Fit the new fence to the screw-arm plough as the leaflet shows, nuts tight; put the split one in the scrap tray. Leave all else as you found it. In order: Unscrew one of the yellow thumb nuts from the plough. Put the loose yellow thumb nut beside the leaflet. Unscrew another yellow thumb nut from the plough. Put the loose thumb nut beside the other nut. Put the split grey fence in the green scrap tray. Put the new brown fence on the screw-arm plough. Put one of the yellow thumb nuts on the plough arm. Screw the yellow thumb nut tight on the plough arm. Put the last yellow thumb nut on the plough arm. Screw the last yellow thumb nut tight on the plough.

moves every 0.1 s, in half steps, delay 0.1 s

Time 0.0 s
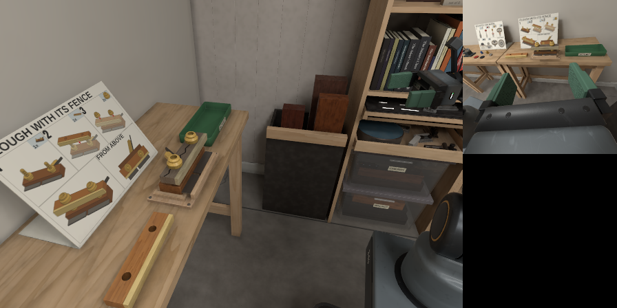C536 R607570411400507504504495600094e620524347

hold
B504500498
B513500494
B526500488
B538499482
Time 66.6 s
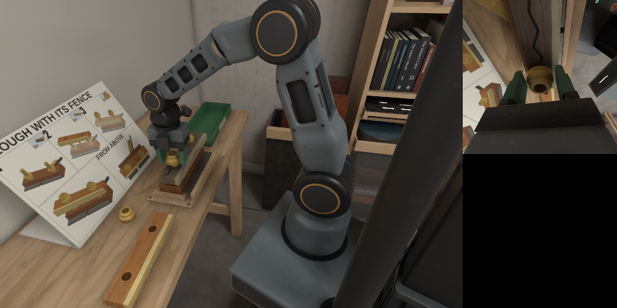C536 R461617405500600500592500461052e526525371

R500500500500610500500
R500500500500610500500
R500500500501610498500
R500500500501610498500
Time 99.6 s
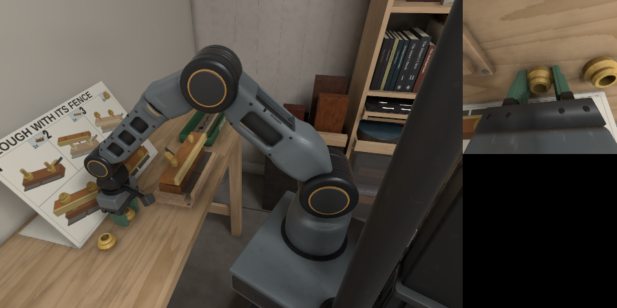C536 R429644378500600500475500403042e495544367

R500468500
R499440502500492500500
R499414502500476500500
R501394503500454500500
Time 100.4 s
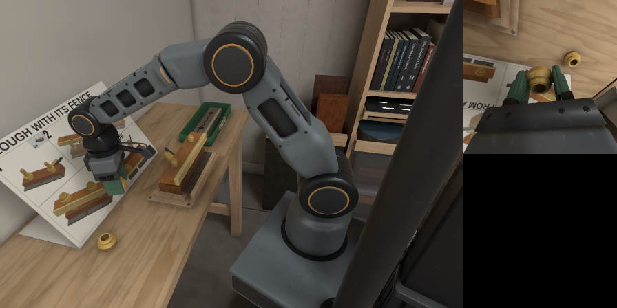C536 R432609383500600499541499409042e510532367

R557456585500408500500
R565480594498408499500
R568494598500408500500
R569500599500408500500
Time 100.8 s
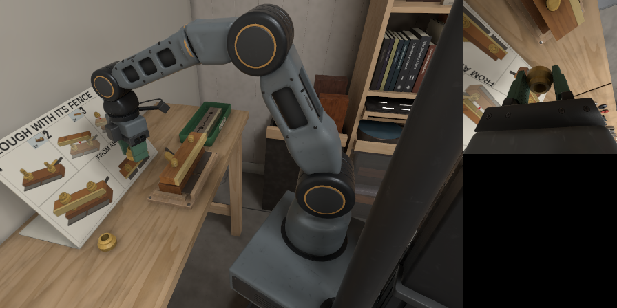C536 R443603400500600499585499448042e519528372

R570502598500408500500
R569502599500406500500
R569502599500406500500
R564508593500416500500
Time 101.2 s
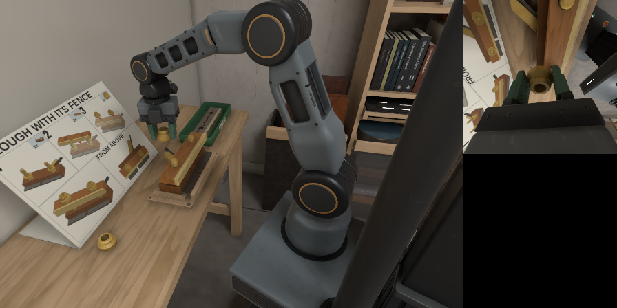C536 R460603423500600498597500523042e525527377

R558522583502432501500
R542534560502452501500
R523538531501476498500
R508532510501492498500
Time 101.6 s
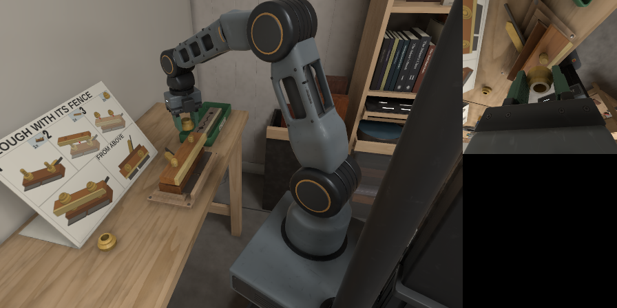C536 R469609436500600499583500556042e525528383

R502518501
hold
hold
hold
hold
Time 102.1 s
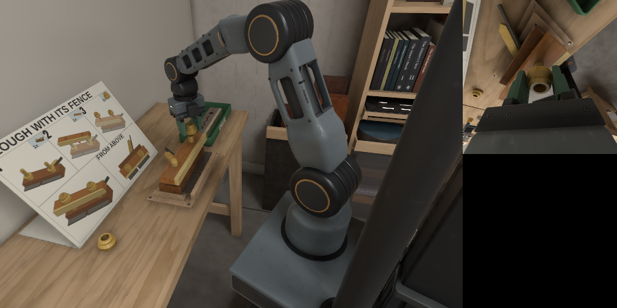C536 R469611437500600499583500556042e525529383

R497512501
R497526501502500501500
R498526499
R501518498502508501500
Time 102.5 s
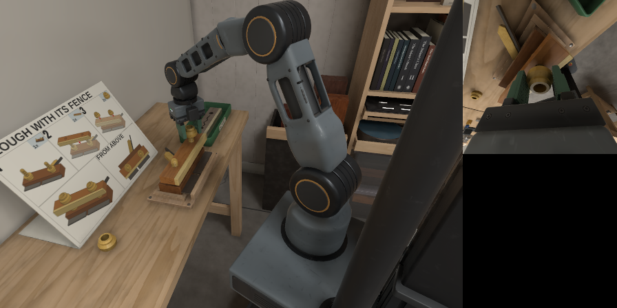C536 R469615437500600500583500556042e524530384

R501510498500550500500
R499504502500594500500
R499504502500616500500
R499504502500620500500
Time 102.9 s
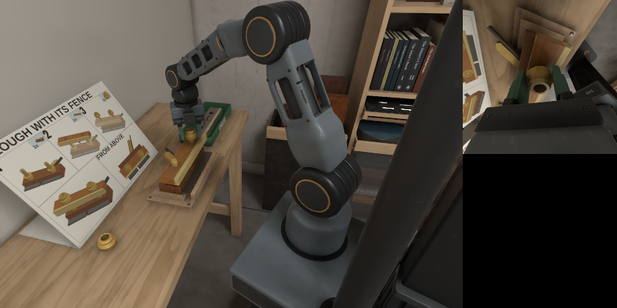C536 R469616436500600500600500503042e524530384

R499504502500622500500
R499504502500622500500
R499504502500622500500
R499504502500622500500
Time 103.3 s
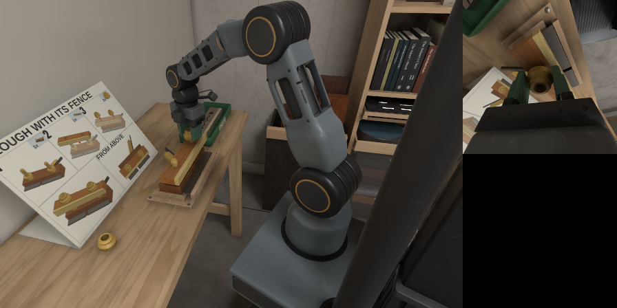C536 R469616436499600500556500417042e524530384

R497504501501622498500
R497504501501622498500
R497504501500622500500
R499504502500622500500
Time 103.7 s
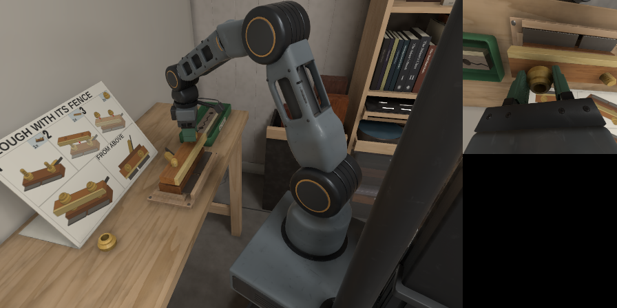C536 R469616436500600500481500402042e524530384

R499504502500622500500
R499504502502622501500
R499504502501622498500
R499504502501622498500
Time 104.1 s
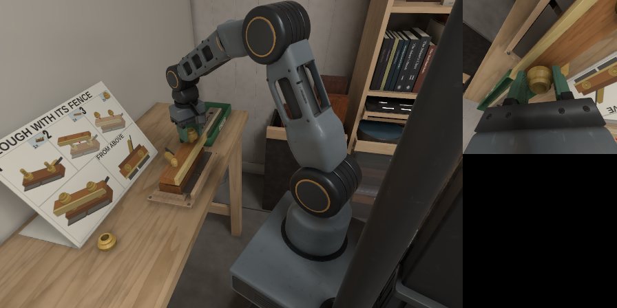C536 R469617436500600500411500454042e524530384

R499504502501622498500
R499504502500622500500
R499504502500622500500
R499504502501622498500
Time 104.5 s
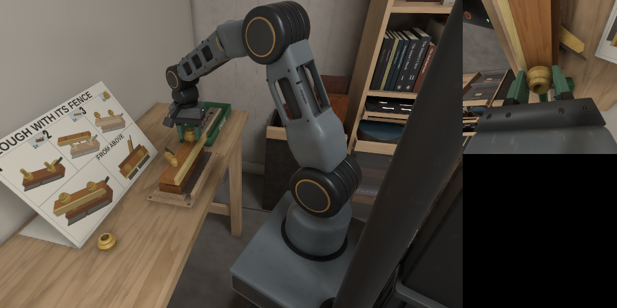C536 R469617436499600500409500541042e524530384

R499504502501622498500
R499504502500622500500
R499504502500622500500
R499504502500622500500
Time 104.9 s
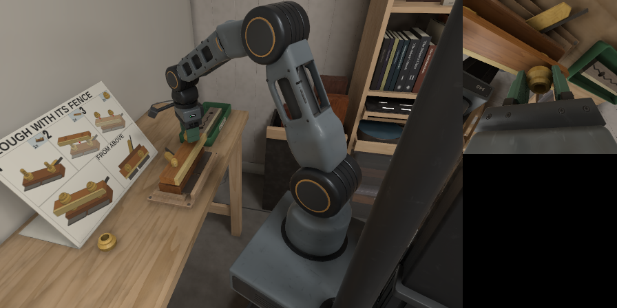C536 R469617436500600500475500597042e524530384

R499504502500622500500
R499504502500614500500
R499504502500572500500
R499502502500526500500
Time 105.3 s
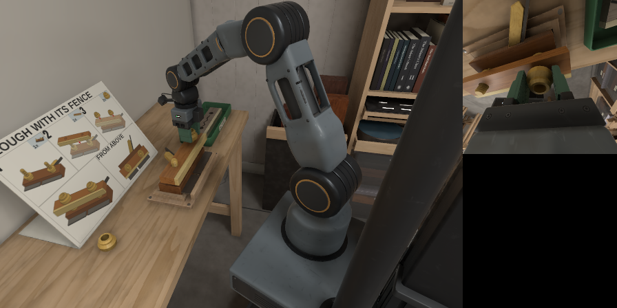C536 R469617436499600500547501588042e524530385

hold
hold
R500502500500498500510
R500502500500486500500
R500502500500444500500
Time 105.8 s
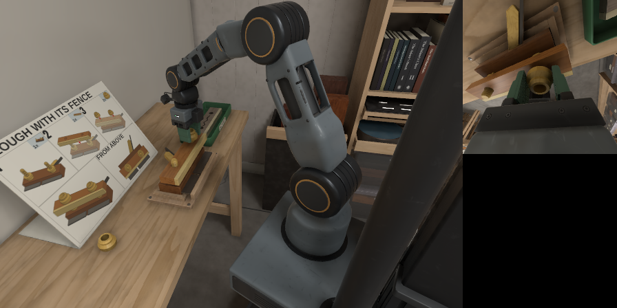C536 R469617436499600500545501589042e524530384

R500502500500402500500
R499502502500384500500
R500500500500380500500
R500500500500380500500
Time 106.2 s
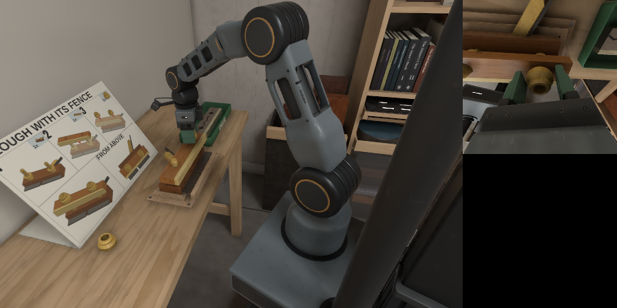C536 R469617437500600500480500598052e523530385

R500500500500380500500
R500500500500380500500
R500500500499380502500
R502500501499380502500
